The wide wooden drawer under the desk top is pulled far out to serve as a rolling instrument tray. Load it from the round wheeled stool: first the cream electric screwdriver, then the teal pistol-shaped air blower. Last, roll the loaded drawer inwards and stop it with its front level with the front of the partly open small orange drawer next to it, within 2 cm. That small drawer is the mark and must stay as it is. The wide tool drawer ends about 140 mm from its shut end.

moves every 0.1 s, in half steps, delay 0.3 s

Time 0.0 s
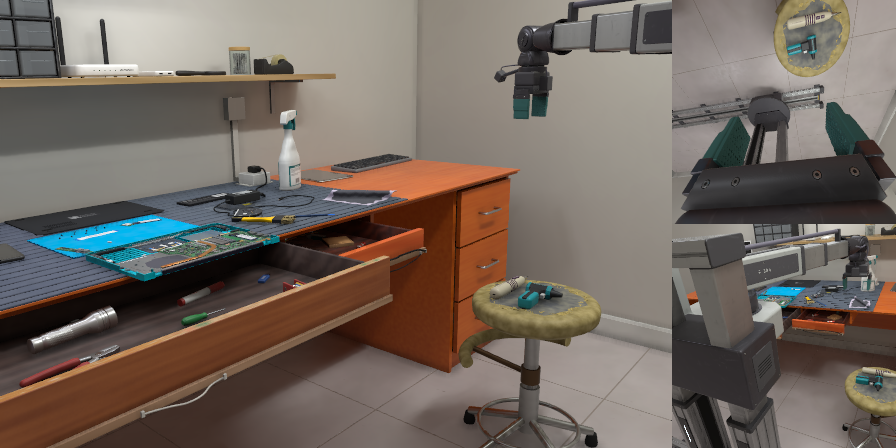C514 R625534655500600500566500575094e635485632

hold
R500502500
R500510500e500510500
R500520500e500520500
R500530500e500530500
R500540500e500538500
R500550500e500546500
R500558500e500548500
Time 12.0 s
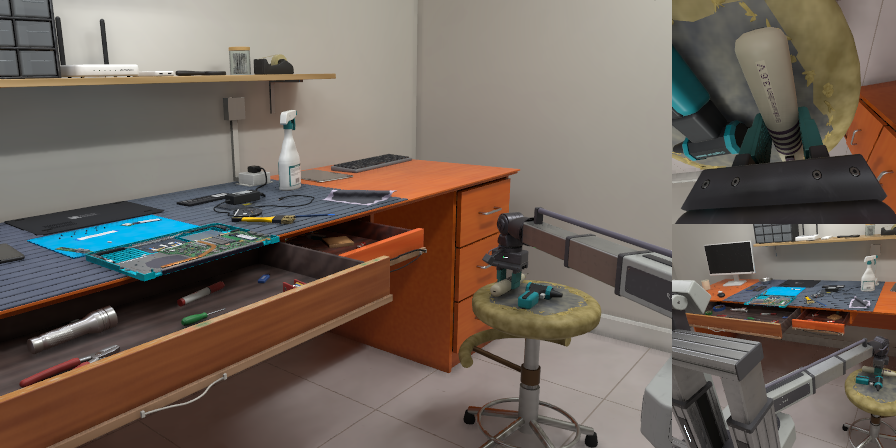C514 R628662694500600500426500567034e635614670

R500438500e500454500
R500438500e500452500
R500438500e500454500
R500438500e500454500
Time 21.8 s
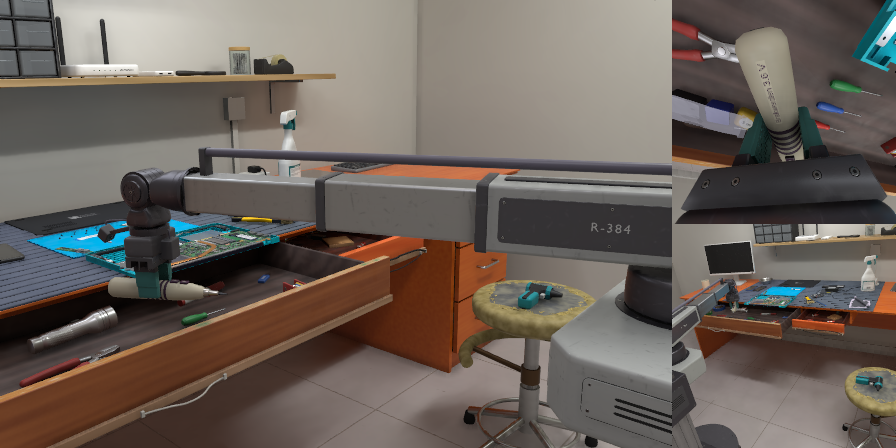C514 R416602516500600500520500598034e439551506

R500558500e500546500
R500556500e500546500
R500556500e500548500
R500548500e500546500
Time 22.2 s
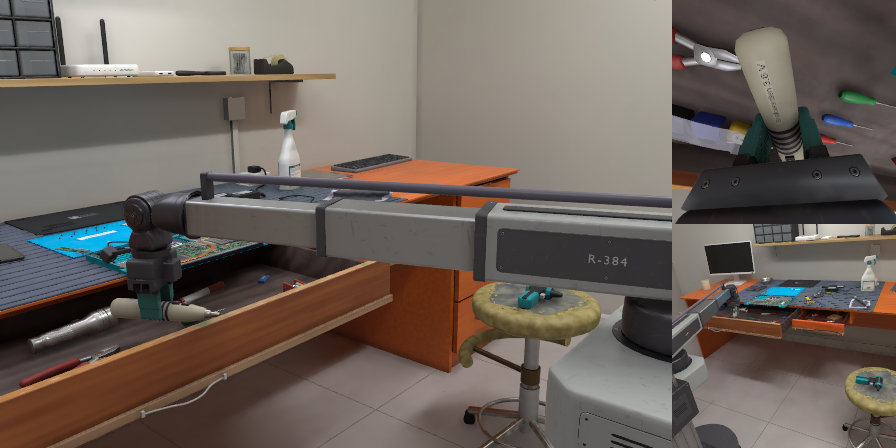C514 R416612516500600500520500598034e439562506

R500534500e500536500
hold
hold
hold
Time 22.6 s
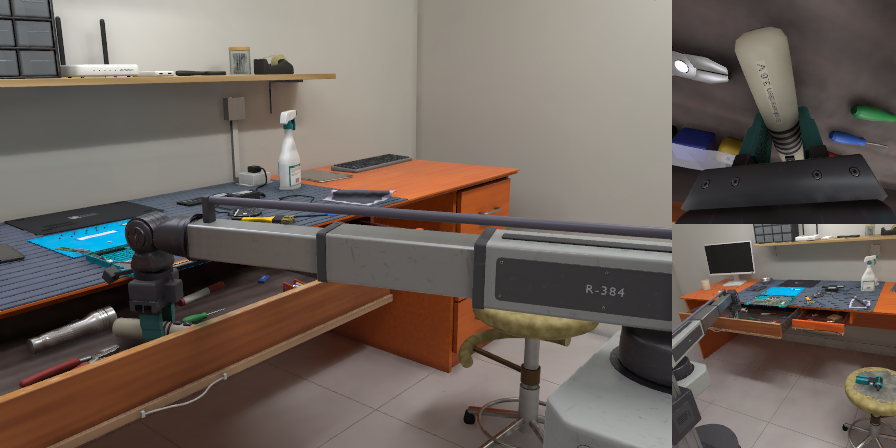C514 R416622516500600500520500598034e439572506

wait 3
R500502500
hold
R500504500
R500506500
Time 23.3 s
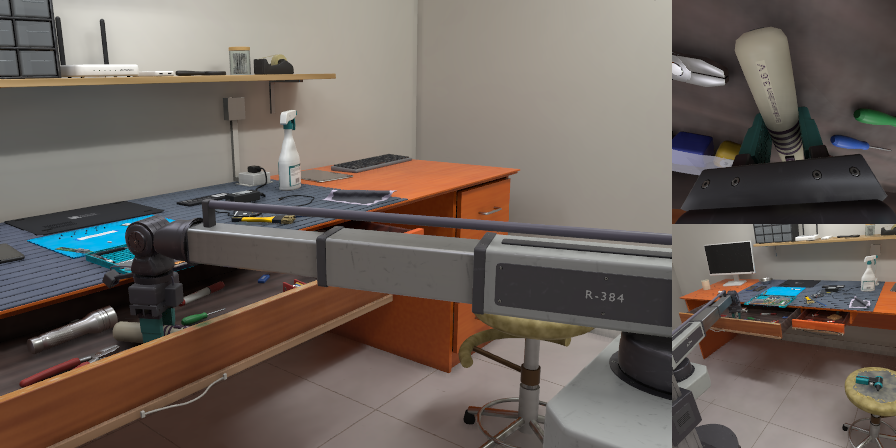C514 R416622516500600500520500598034e439573506

R500508500
R500510500e502512499
R500498500e500498500
Re500496500
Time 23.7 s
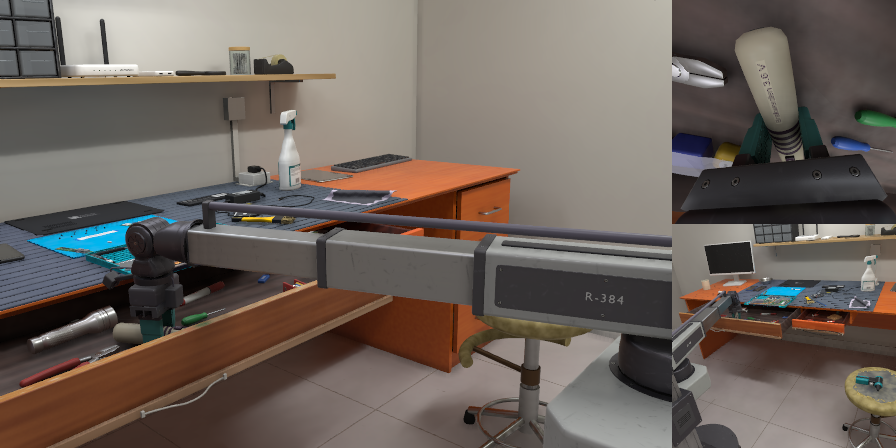C514 R416623516500600500520500598034e439574506

hold
hold
hold
R500500500500500500517
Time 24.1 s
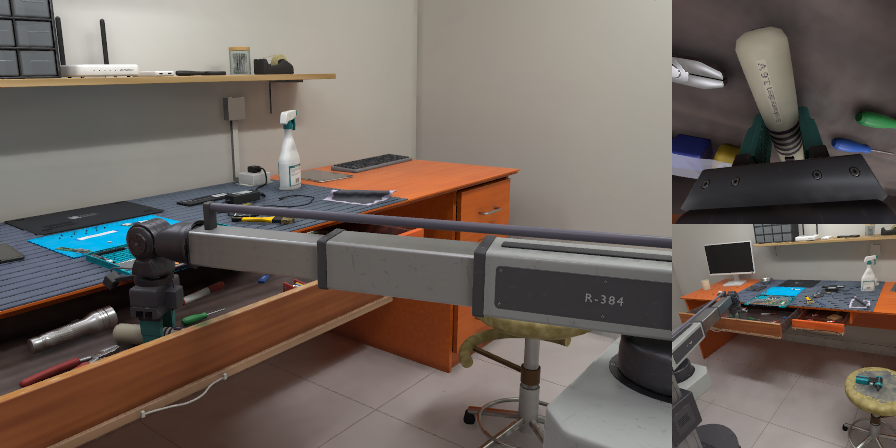C514 R416623516500600500520500598034e439574506

hold
hold
hold
hold
R500502500
